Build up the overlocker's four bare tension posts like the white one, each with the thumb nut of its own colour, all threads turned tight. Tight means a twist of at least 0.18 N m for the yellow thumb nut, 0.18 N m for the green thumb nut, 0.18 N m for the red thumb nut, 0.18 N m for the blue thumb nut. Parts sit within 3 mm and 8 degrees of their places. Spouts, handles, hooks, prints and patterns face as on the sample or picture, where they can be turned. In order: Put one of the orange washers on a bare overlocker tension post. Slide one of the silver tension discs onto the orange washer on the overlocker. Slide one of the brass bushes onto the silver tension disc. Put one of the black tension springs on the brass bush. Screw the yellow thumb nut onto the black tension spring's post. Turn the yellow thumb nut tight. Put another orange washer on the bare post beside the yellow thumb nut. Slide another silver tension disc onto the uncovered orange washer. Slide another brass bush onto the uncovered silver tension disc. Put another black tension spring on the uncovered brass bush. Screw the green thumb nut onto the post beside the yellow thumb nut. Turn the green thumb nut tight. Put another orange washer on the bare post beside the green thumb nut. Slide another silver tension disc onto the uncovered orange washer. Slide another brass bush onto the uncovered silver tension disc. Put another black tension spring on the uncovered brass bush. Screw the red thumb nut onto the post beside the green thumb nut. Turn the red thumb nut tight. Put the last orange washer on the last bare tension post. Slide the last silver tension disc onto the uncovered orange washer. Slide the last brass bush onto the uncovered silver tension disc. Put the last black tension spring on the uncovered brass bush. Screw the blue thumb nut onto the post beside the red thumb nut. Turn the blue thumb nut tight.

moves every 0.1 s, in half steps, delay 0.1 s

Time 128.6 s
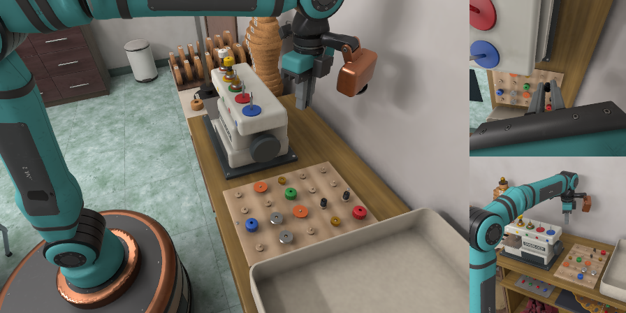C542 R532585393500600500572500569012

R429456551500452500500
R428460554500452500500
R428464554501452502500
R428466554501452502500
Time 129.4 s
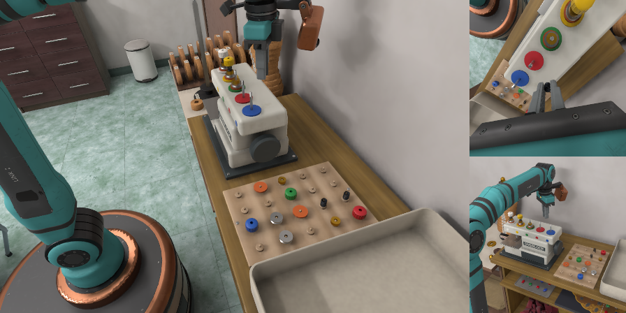C542 R509574410500600500527500596012

R423482558501456502500
R430490553500466500500
R444500539500478500500
R463504526
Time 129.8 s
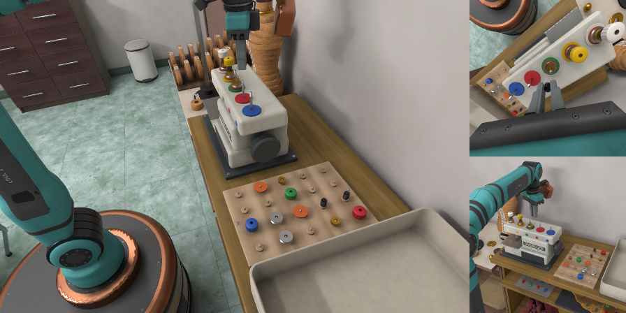C542 R498573419500600499506501600012

hold
R491502505
hold
hold
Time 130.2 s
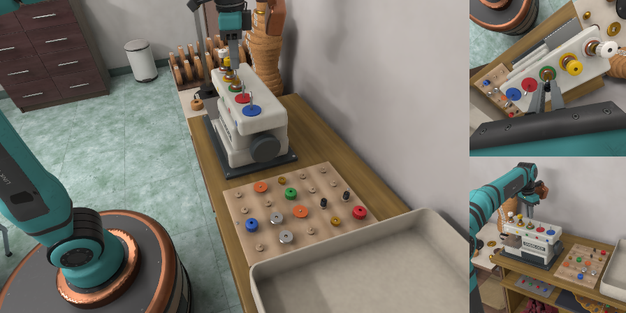C542 R496573421500600500504500600012

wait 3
R499498498
hold
hold
R497502499
R497506499
R497510499
R497514499
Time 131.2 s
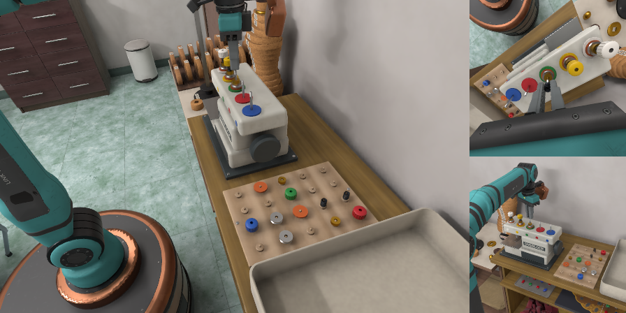C542 R496574421500600500504500600012

R497522499
R497530499
R497530499
R497526499
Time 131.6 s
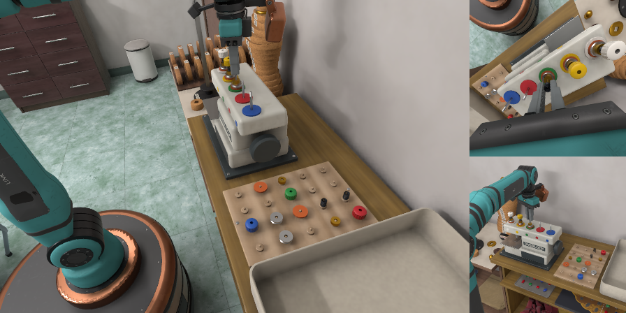C542 R496578421500600500504500600012

R497516499
R497508499500500500510
R497502499500500500509
hold
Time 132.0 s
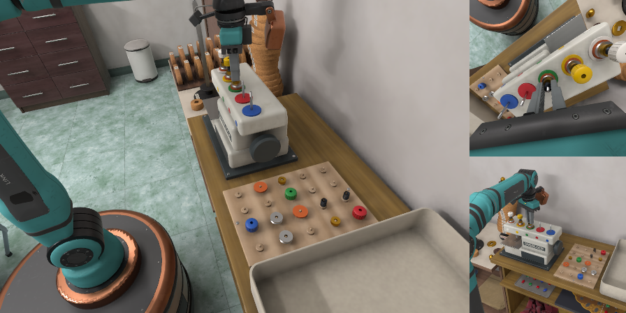C542 R496581421500600500504500600022

hold
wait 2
R500484500
R499468498
R504450488502498499500
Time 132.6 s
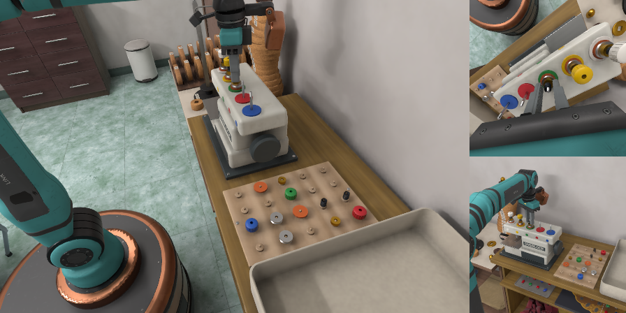C542 R496580421500600500504500600021

R513438470502496499500
R526440437500492500500
R541448409500486500515
R552470385500482500500
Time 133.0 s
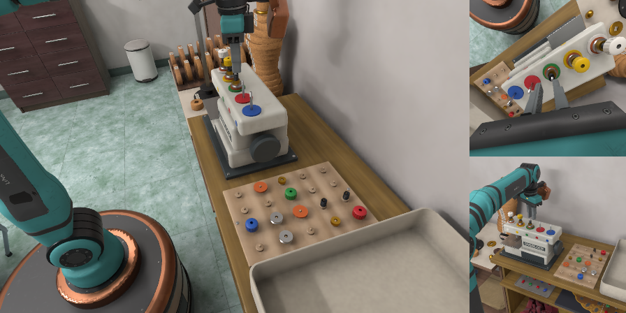C542 R498572415500600500502500600021

R556490373500478500500
R558514371500476500500
R558530373497474499500
R556550378497474499500
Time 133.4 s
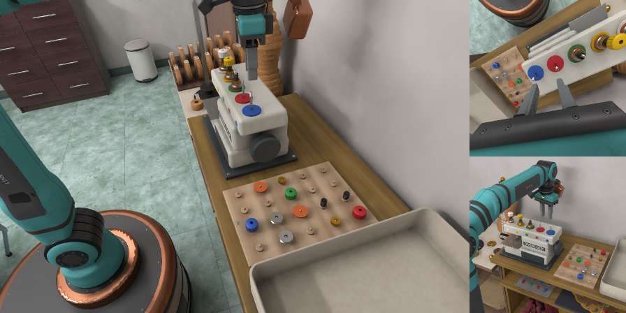C542 R508571395500600501490499599036

R553566383497474499500
R548582391499474498500
R544594399500474500500
R538604412499474498500
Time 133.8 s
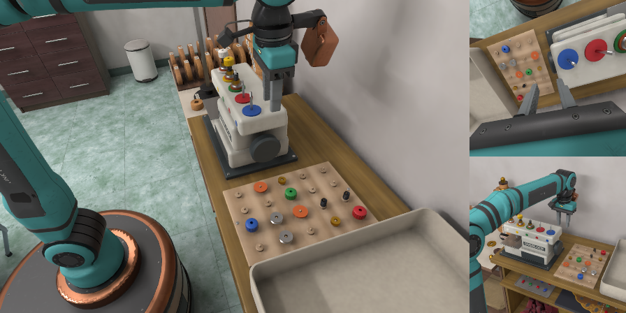C542 R517582377500600500475499597036

R534616422497474499500
R527624435497474499500
R521628448499474498500
R515630460500478500500
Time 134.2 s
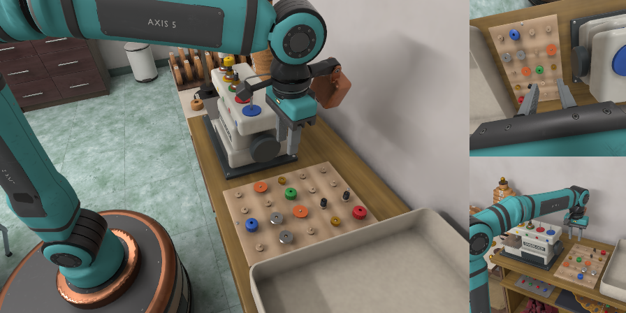C542 R523600364500600500461500592036

R509624473500482500500
R503598486
R500570494499494498500
R497538499
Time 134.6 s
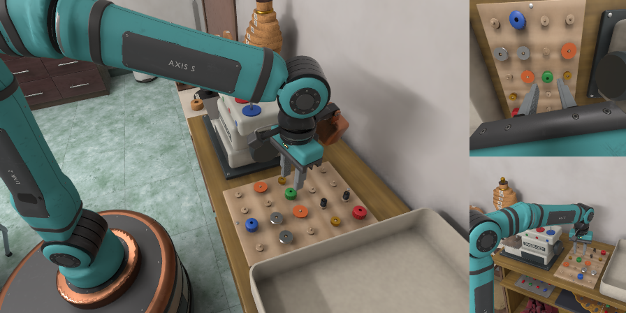C542 R525620360499600500453499588036

hold
hold
hold
hold
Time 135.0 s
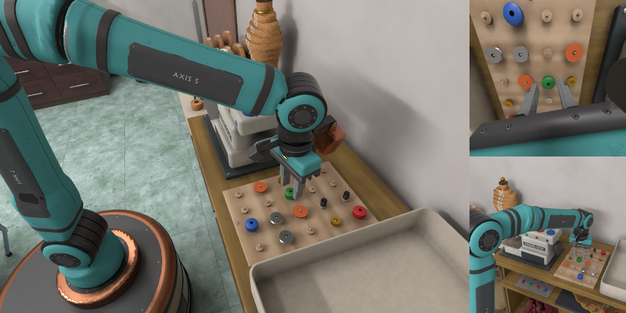C542 R525623360500600500452500588036

hold
hold
hold
R499496503
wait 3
R496502501
R496508501
R496516501
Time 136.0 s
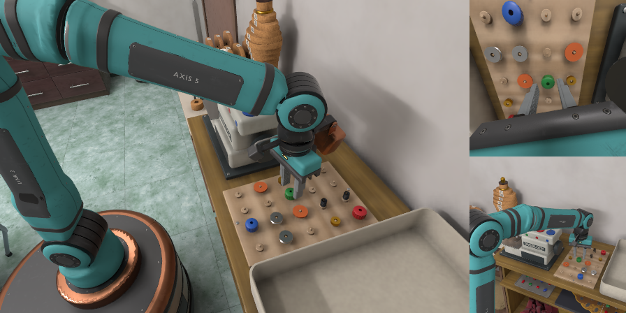C542 R525624360500600500452500588036

R498522501
R498522501
R498516501
R498510501
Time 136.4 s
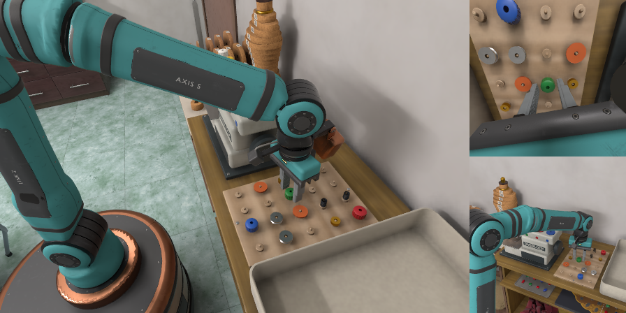C542 R525627360500600500452500588036

hold
hold
R498498501500500500464
hold
